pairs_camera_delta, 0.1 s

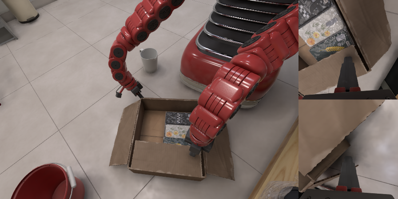R -15 20 833, 53 64 55, -36 -41 84, 0. L 166 204 562, 6 64 76, 86 35 -37, 0. Camera 730, -12 -56 -82

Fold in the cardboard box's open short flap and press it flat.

R: position x=+3 y=-36 z=+2 rotation rx=-7.4 ry=+0.5 rz=-6.4 | L: position x=+1 y=+5 z=+8 rotation rx=-0.1 ry=-0.3 rz=+0.1
